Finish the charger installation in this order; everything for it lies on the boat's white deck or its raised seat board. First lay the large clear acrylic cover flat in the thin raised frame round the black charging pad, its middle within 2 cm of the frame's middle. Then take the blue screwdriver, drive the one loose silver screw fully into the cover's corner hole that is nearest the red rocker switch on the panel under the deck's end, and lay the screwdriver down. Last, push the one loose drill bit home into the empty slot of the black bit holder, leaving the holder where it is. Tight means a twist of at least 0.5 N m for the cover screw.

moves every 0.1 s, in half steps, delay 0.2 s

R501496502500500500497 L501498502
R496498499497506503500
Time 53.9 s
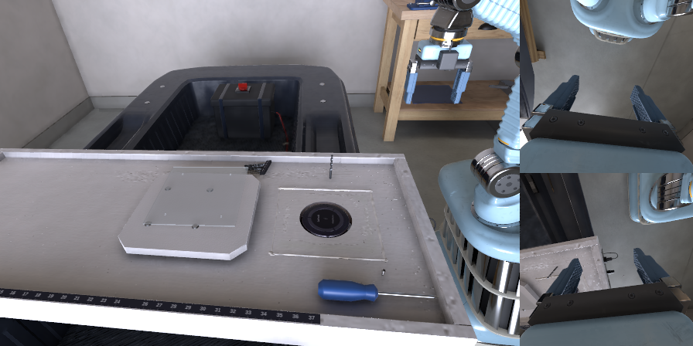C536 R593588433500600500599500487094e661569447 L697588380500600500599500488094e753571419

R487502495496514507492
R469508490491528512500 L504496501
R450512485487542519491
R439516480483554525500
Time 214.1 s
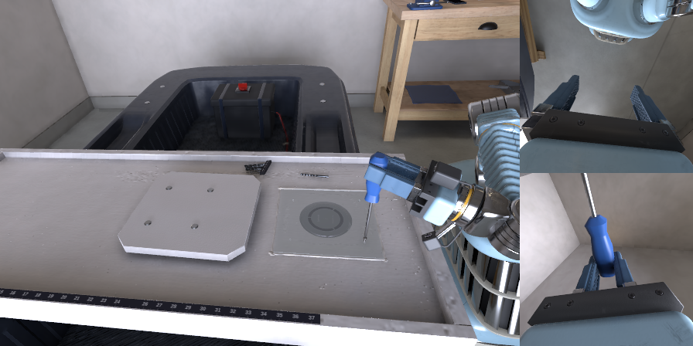C536 R539583366413480546453500412029e619589413 L698588380500600500599500488094e753571419

R500502498500456498500
R499502496500456498500
R499502496500454498500
R501502496500454498500
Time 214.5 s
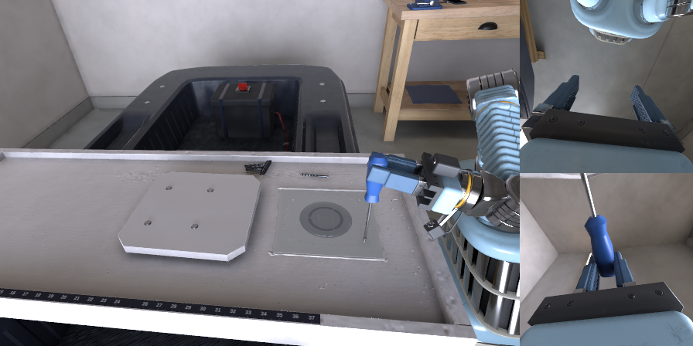C536 R539583365404480518482499402029e623581428 L698588380500600500599500488094e753571419

R501502496500454498500
R501502496500454498500
R503502497502452499500
R503502495502452499500
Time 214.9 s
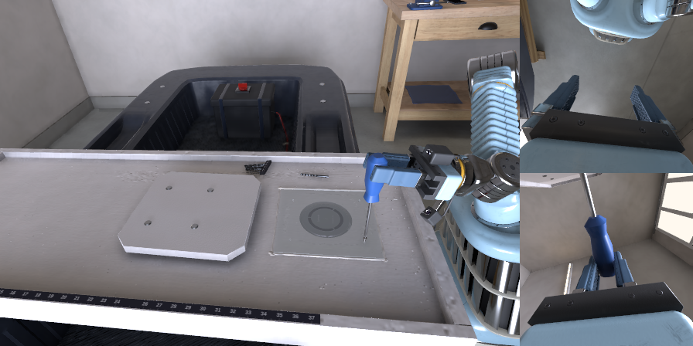C536 R538583364403480488513499401029e629576441 L698588380500600500599500488094e753571419

R503502495502452499500
R503502495502452499500
R505502497502452499500
R505502497502454499500
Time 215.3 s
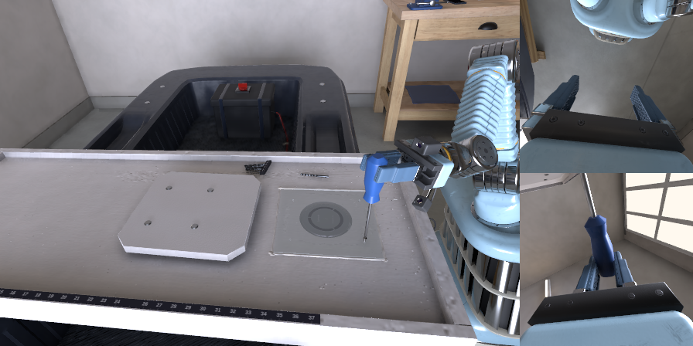C536 R539584363412480457544499410028e634574451 L698588380500600500599500488094e753571419

R505502497502452499500
R505502497502452499500
R507502498502452500500
R507502498502454500500
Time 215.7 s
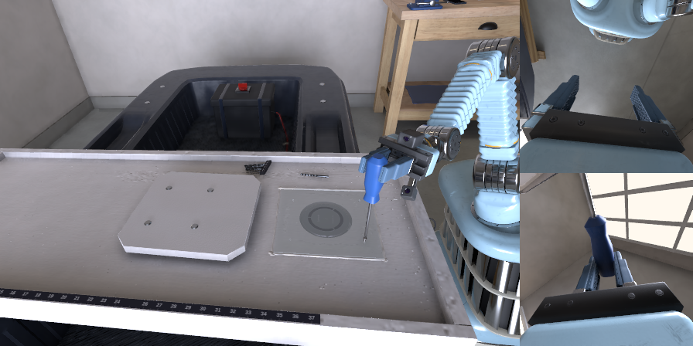C536 R539584362430480431570499429028e635574456 L698588380500600500599500488094e753571419

R507500498502454500500
R507500498502452500500
R509500498502452500500
R509500498502452500500
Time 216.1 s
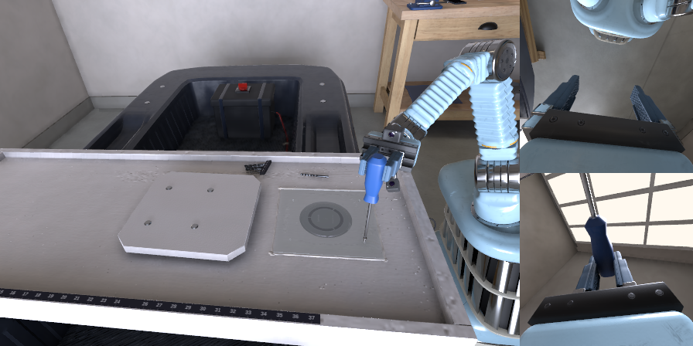C536 R540584361455480413589499454028e631575455 L698588380500600500599500488094e753571419

R508500500502454500500
R506500500500454502500
R506500500500454502500
R506500500500456502500
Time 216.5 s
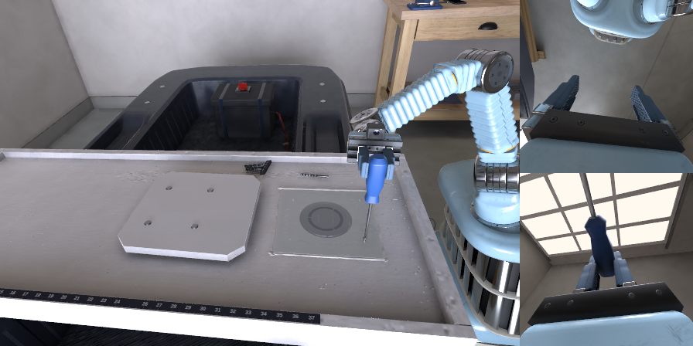C536 R541584361485480403599499485028e624578444 L698588380500600500599500488094e753571419

R506500501500464502500
R506500501500476502500
R504500501500488502500
R504500501
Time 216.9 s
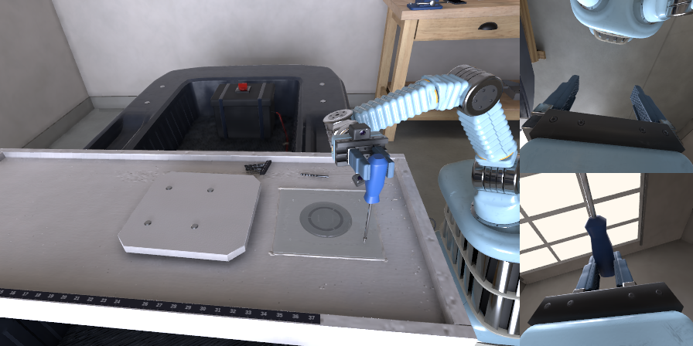C536 R542584361509480402600499509028e614585435 L698588380500600500599500488094e754571419

hold
hold
R502502500502506500500
R500504500502516500500
R496508499502528500500
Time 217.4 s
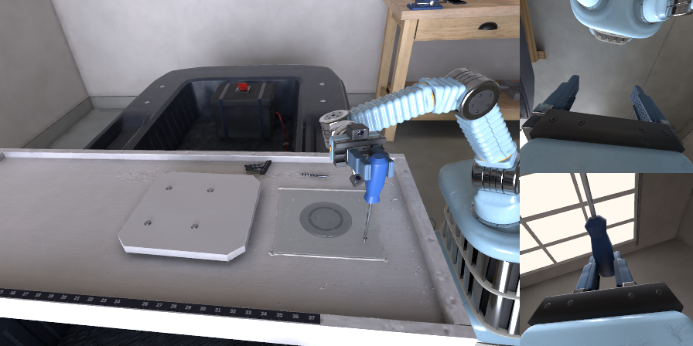C536 R542584361510480403599499510028e614585435 L698588380500600500599500488094e753571419

R494510500504536501500
R494510500504542499500
R495510503504544499500
R495510503504544499500
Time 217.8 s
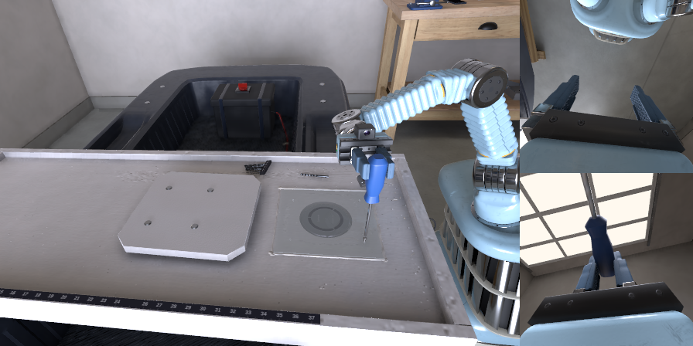C536 R541584360490480403599500490028e623579443 L698588380500600500599500488094e753571419

R495512505504544499500
R495512505505546497500
R495512505505546497500
R495512505505546497500
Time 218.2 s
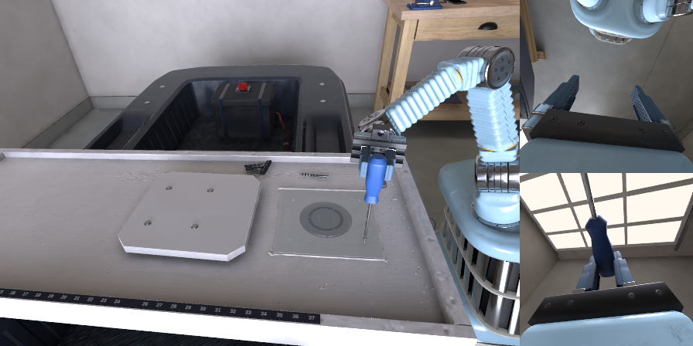C536 R540584361462479410592500461029e630575454 L698588380500600500599500488094e753571419

R495512505505544497500
R495514505505544497500
R495514505503546497500
R494514507503546497500
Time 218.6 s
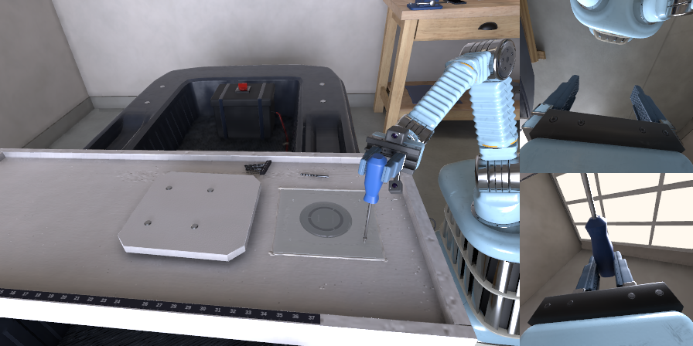C536 R539584361437480425577500436029e634574457 L698588380500600500599500488094e753571419

R496512507503546497500
R496512507503546497500
R496512507501546496500
R496512507500546498500
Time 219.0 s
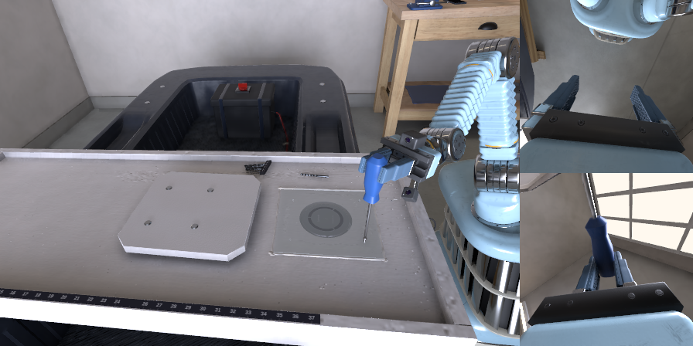C536 R539584362418480446555501416029e634574453 L698588380500600500599500488094e753571419

R496512507500546498500
R496512507500548498500
R498512508500548498500
R499510506500548498500
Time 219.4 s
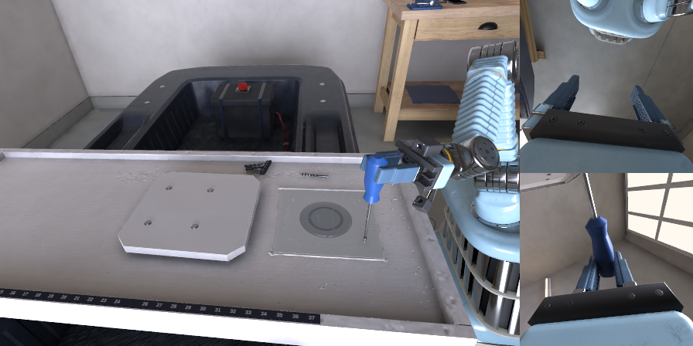C536 R538584363406480473528500404029e631575445 L698588380500600500599500488094e753571419

R500510508500546498500
R500510506500546498500
R502510507500546498500
R502510507500548498500
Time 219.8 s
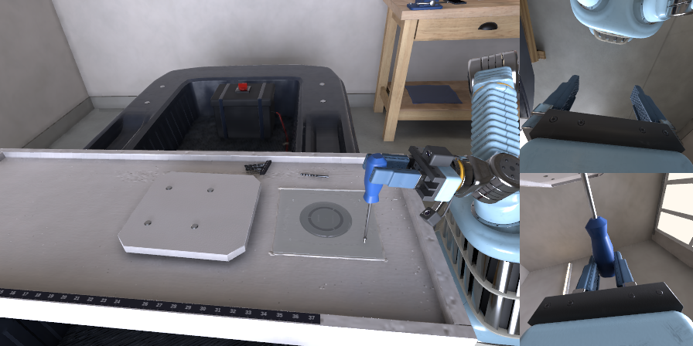C536 R538584364402480502498500400029e625578433 L698588380500600500599500488094e753571419

R502510509500546498500
R502508507500546498500
R504508507500546498500
R505508505500540500500
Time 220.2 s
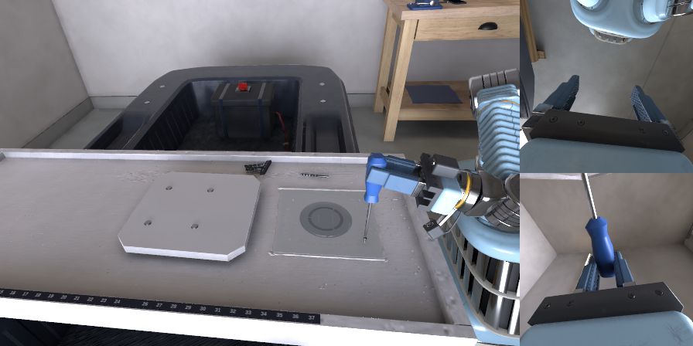C536 R538584365407480531468501405029e621585419 L698588380500600500599500488094e753571419

R505508503500532500500
R503510503500520498500
hold
hold
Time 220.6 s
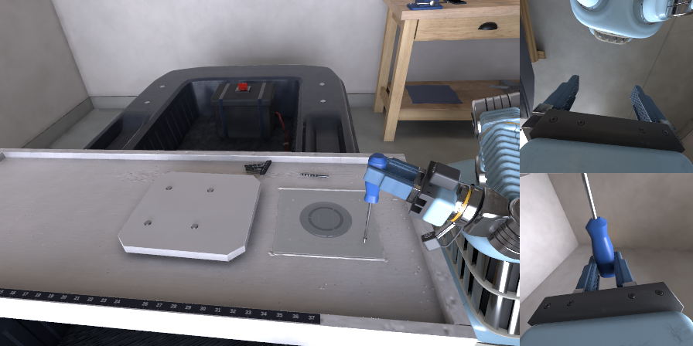C536 R539584366417480552447501415029e619591408 L698588380500600500599500488094e753571419

hold
R500506500500494498500
R500504500500484498500
R500502500499472498500
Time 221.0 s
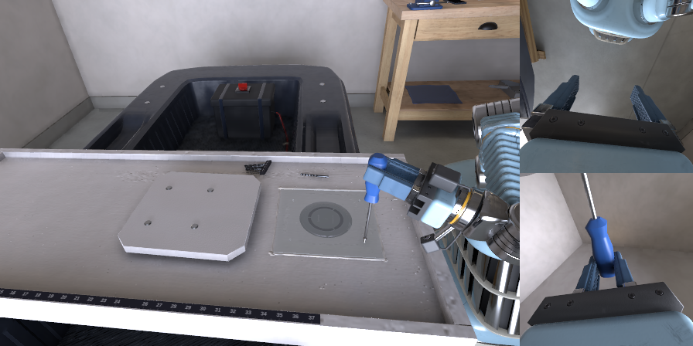C536 R539584366417480551448500415029e619591409 L698588380500600500599500488094e753571419

R500500498499462498500
R500498498500458498500
R500498498500456498500
R501498496500454498500
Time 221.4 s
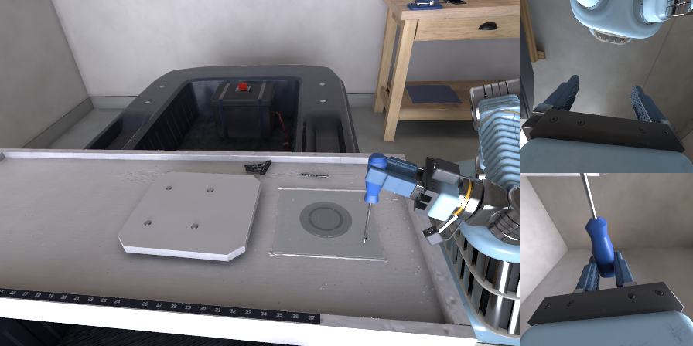C536 R539584365406480529470500404029e622583422 L698588380500600500599500488094e753571419

R501498496500454500500
R501500496500454500500
R501500496500454498500
R501500496500456498500
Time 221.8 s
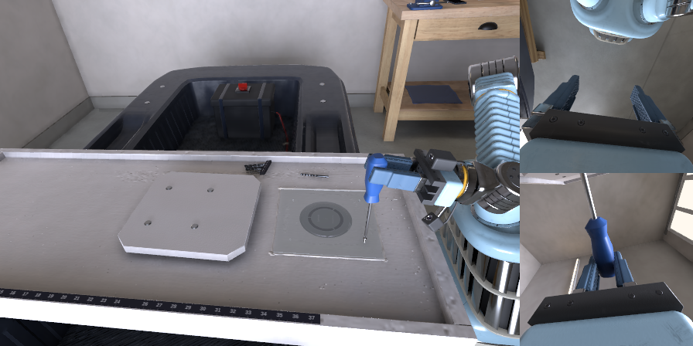C536 R538584364402480498502500400029e627577437 L698588380500600500599500488094e753571419

R503500497502456499500
R503500497502454499500
R503500497502452499500
R503500497500452498500
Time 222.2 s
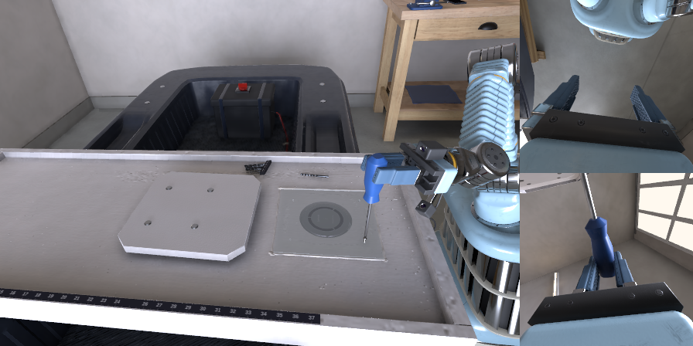C536 R539584363407480468533500405029e632574448 L698588380500600500599500488094e753571419

R505500497502452500500
R505500497502454500500
R505500497502454500500
R505500497502452500500
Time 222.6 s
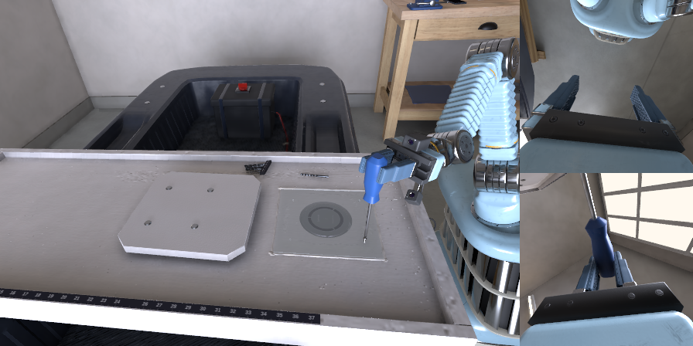C536 R539584362422480440561499421029e635574455 L698588380500600500599500488094e753571419

R505498497502452500500
R507498496502454500500
R507498496502452500500
R509498496501452502500
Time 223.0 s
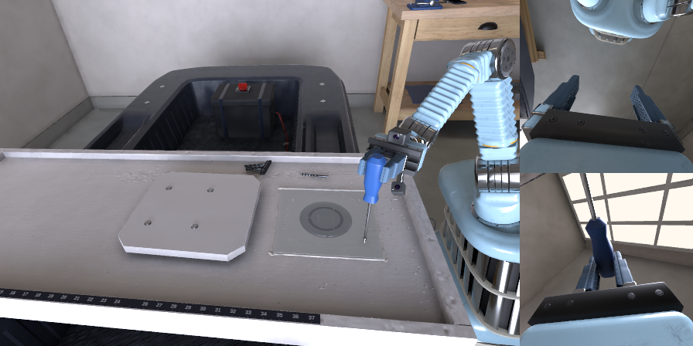C536 R539584362445480419583499444028e633575457 L698588380500600500599500488094e753571419

R509498496501452502500
R509498496501452502500
R509498498501452502500
R509498498501452502500
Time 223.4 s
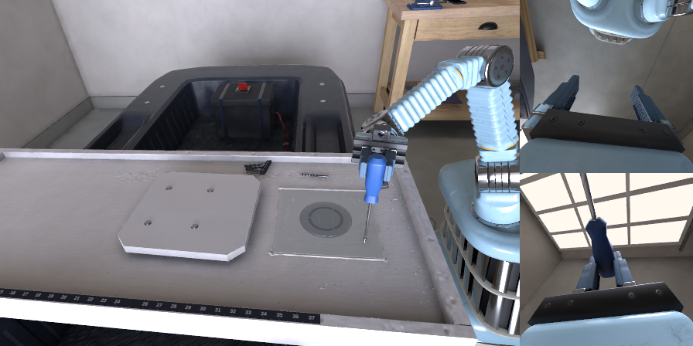C536 R540584361473480406596499472028e627577449 L698588380500600500599500488094e753571419

R509498498500454502500
R509498498500460502500e443540446
R508496500499468504500
R506498501499480504500
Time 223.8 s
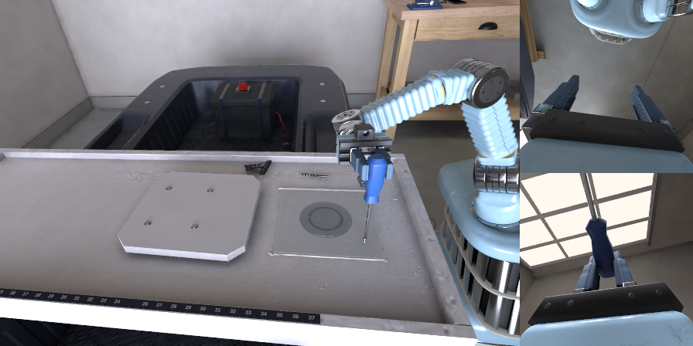C536 R541584361503481402600498503028e617583437 L698588380500600500599500488094e754571419

hold
hold
hold
R502500499501508502500
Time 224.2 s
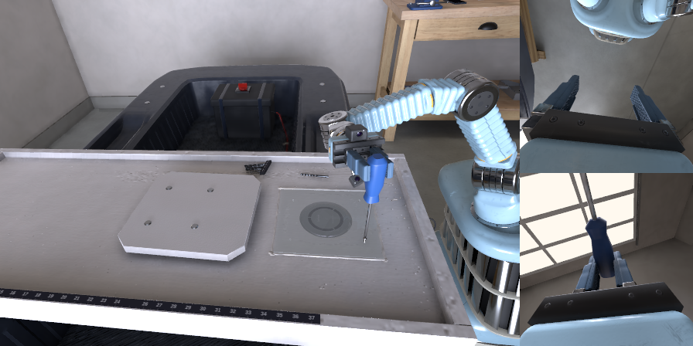C536 R542584361511480403599499511028e613586434 L698588380500600500599500488094e753571419

R500502498501518502500
R498506500501530502500
R496508499504538501500
R496508499504542501500
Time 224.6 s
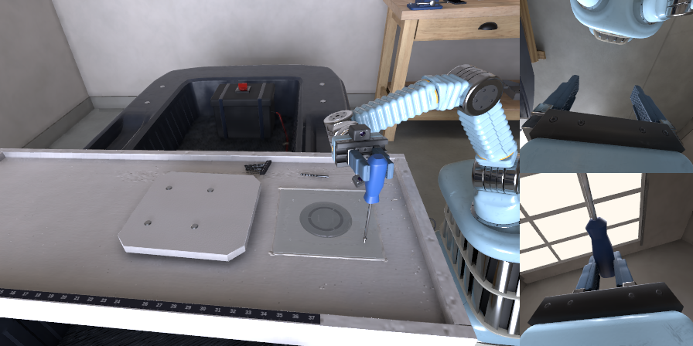C536 R541584361500480402600499500028e618582438 L698588380500600500599500488094e753571419

R496510501504542501500
R495510503504544499500
R493510502504546499500
R495510503504546499500
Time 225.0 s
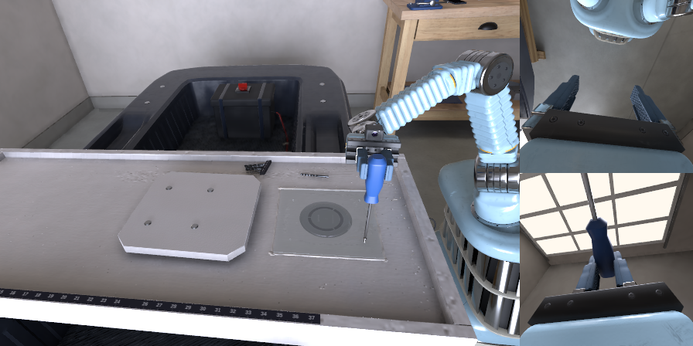C536 R540584361472480406596500472029e627577449 L698588380500600500599500488094e753571419

R495510503504544499500
R495510503504544499500
R495512503505546497500
R495512503505546497500
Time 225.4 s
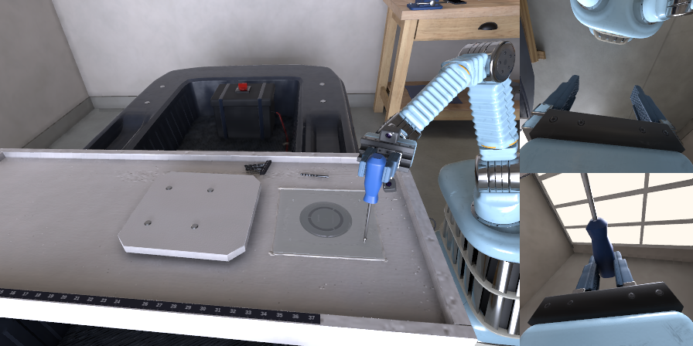C536 R540584361446480418583500445029e632575456 L698588380500600500599500488094e753571419

R495512503505546497500
R495512505503544497500
R495510505502546499500
R495510505502546499500
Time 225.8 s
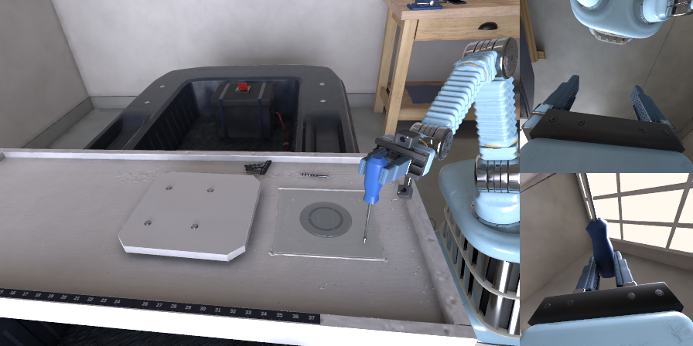C536 R539584362424481438564500423029e635574456 L698588380500600500599500488094e753571419

R496510507502546499500
R496510507500546498500
R496510507500548498500
R496510507500548498500
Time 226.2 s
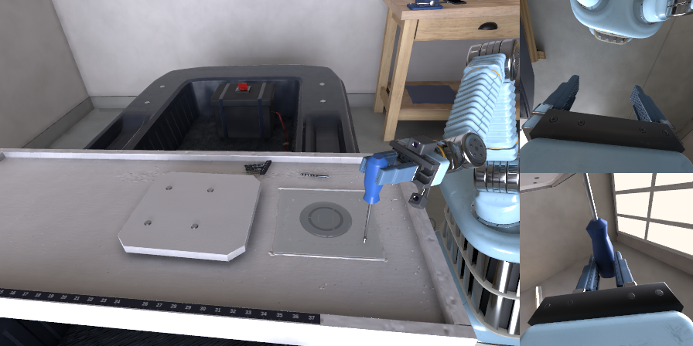C536 R539585363410481462539501408029e633574450 L698588380500600500599500488094e753571419

R498508508500548498500
R498508508500548498500
R498508508500546500500
R500508508500548500500
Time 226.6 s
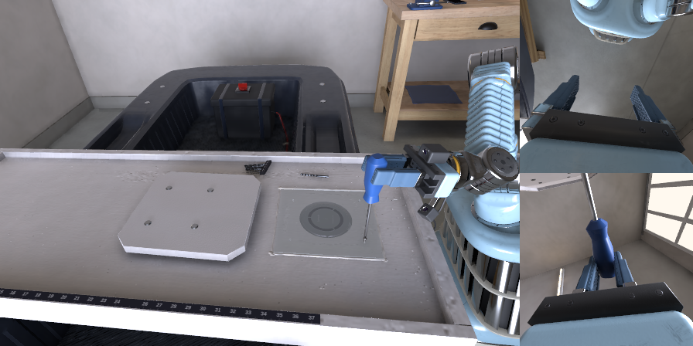C536 R538585364402481491509501400029e628577440 L698588380500600500599500488094e753571419

R502508507500548500500
R502508507500548498500
R502508507500546498500
R504506507500546500500
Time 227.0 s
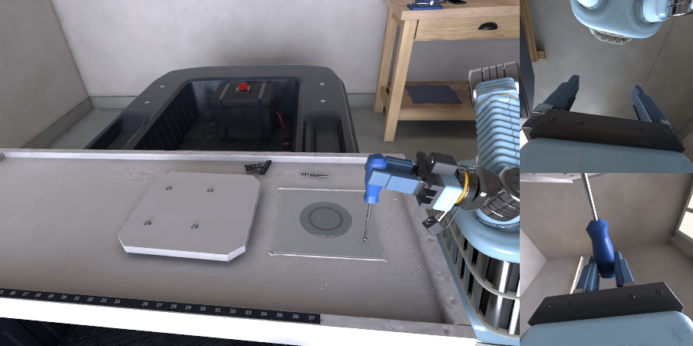C536 R538585365404481520479501402029e623581426 L698588380500600500599500488094e753571419

R504506507500546500500
R505506505500542500500
R505506505500534500500
R505506503498520500500
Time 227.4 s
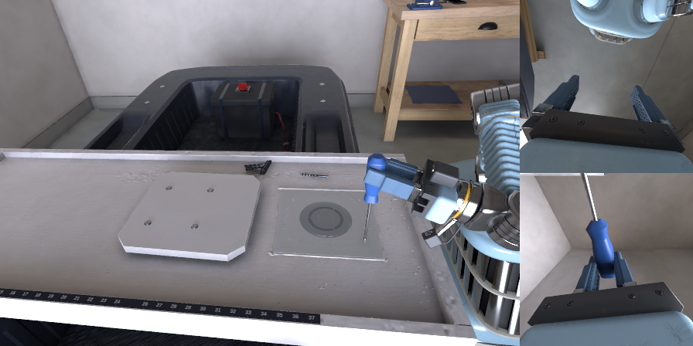C536 R539585366414480546453501412029e620589412 L698588380500600500599500488094e753571419

hold
hold
R502506500500504498500
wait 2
R504504501498496500500
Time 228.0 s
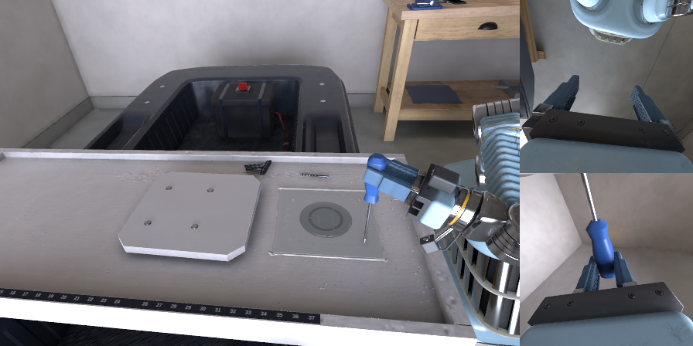C536 R539585366417480552446501416029e619591408 L698588380500600500599500488094e753571419

R504504501498486500500
R502502500498472500500
R500500498500462498500
R500500498500458498500
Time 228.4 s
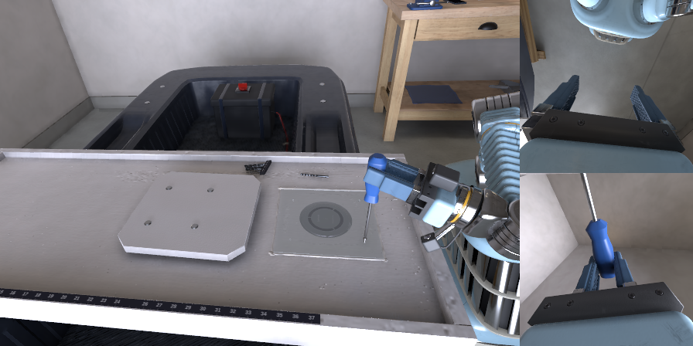C536 R539585366412480543456500410029e621588414 L698588380500600500599500488094e753571419

R501500496500456498500
R501500496500456498500
R503500497500456498500
R503500497500456498500
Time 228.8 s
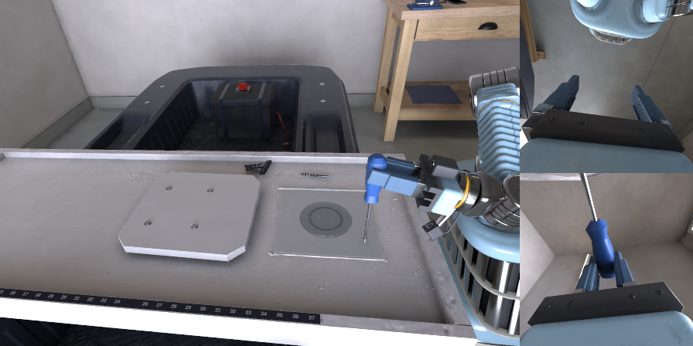C536 R539585364403480514486500401029e624580429 L698588380500600500599500488094e753571419

R503500497500454498500
R501500496500452498500
R501500496502452499500
R503500497502454499500
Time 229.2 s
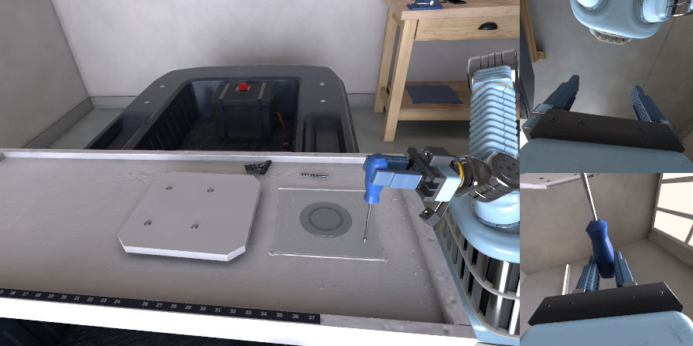C536 R539585364404480483517499402029e629576443 L698588380500600500599500488094e753571419

R503500497502454499500
R503500497502454499500
R505500497502452500500
R505500497502452500500
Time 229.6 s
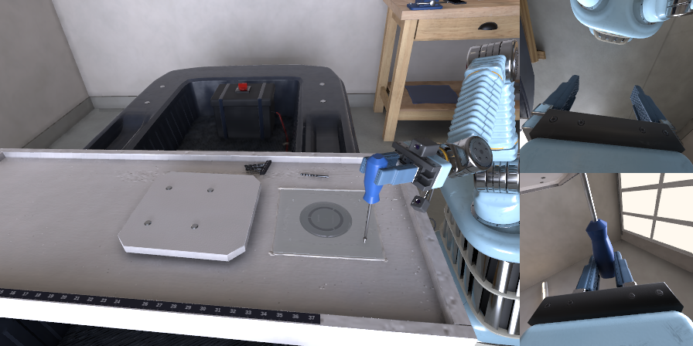C536 R539585363414480454547499412028e634574452 L698588380500600500599500488094e753571419

R505500497502452500500
R505500497502454500500
R505498497502454500500
R505498495502452500500
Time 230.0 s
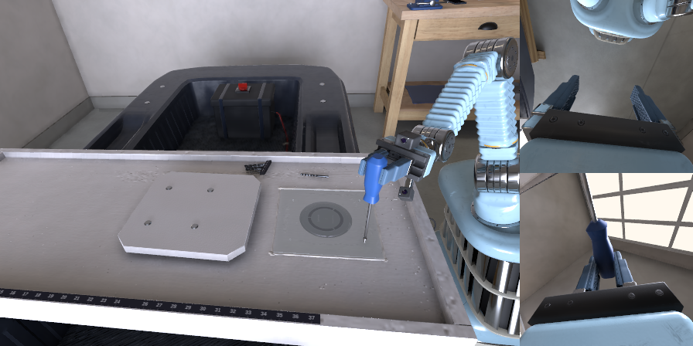C536 R539585362433480429573499431028e634574457 L698588380500600500599500488094e753571419

R507498496502452500500
R509498496501452502500
R509498496501452502500
R509498496501452502500
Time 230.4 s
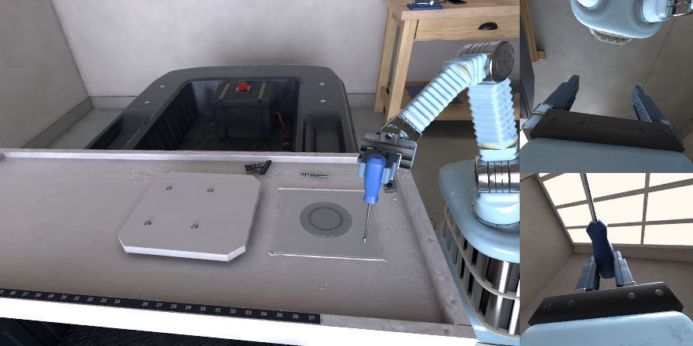C536 R540585361458480411590499457028e630576454 L698588380500600500599500488094e753571419

R509498498501452502500
R509496498501452502500
R509496498501452502500
R509496498499458504500
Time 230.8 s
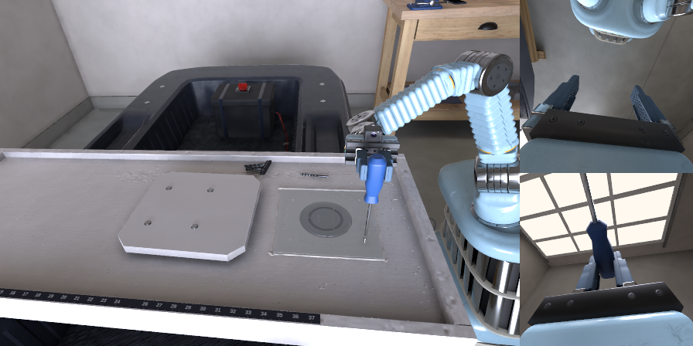C536 R541585361488480403599498488028e622579442 L698588380500600500599500488094e753571419

R508496500499468504500
R508496502499482504500
hold
hold
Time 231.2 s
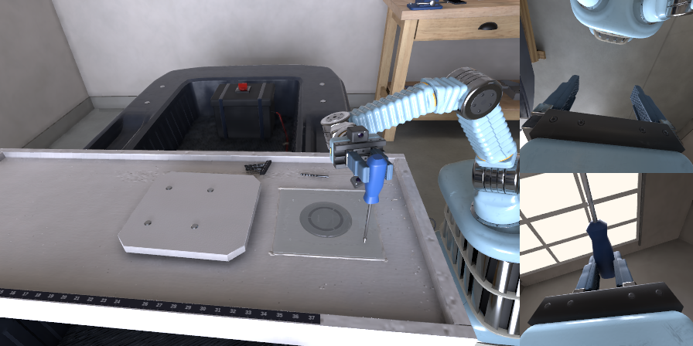C536 R542585361510480402599499510028e614585433 L698588380500600500599500488094e754571419

R502496499500498502500
hold
hold
R502500500500508502500
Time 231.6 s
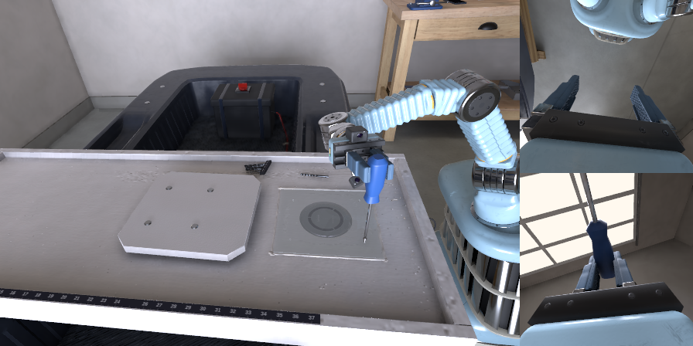C536 R542585361511480403599499511028e613586433 L698588380500600500599500488094e753571419

R500504500500518502500
R498506501502530500500
R496510501504538501500
R494510500504544501500
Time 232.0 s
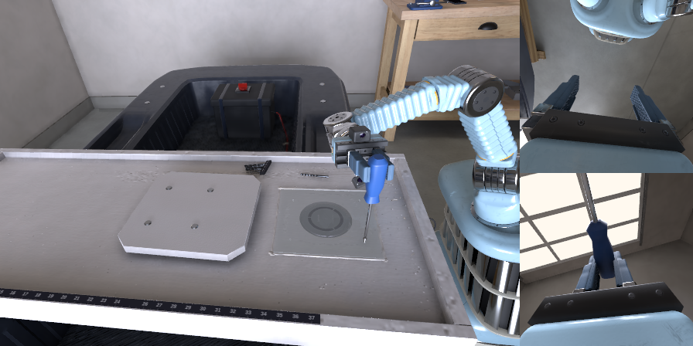C536 R542585361500480402600500500028e618582437 L698588380500600500599500488094e753571419

R493510502504544499500
R493510504504544499500
R495510505504546499500
R495512505504546499500
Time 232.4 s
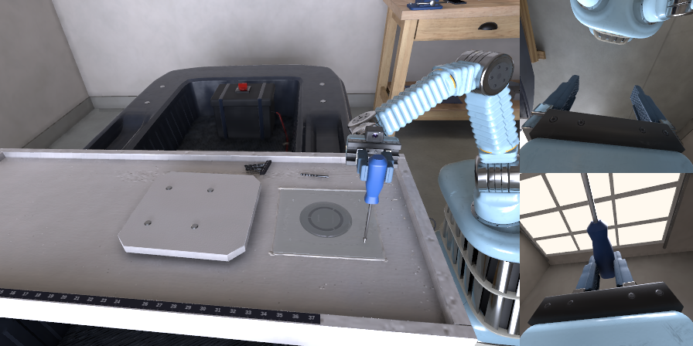C536 R541585361473480406596500472028e627577449 L698588380500600500599500488094e753571419

R495512505504546499500
R495512505505546497500
R495512505505546497500
R495512505503546497500
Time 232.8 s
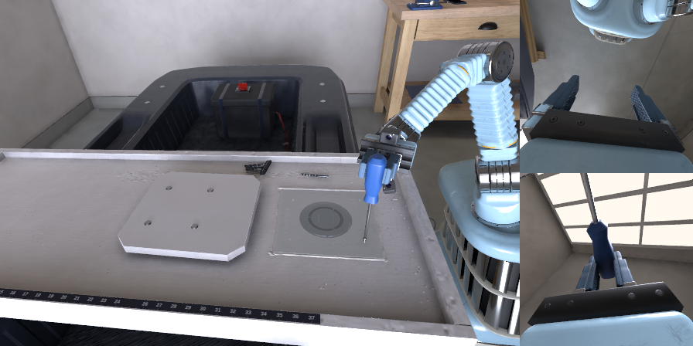C536 R540585361446480418583500445029e632575457 L698588380500600500599500488094e753571419

R495512505503546497500
R497512505503546497500
R496512507503546497500
R496512507502546499500
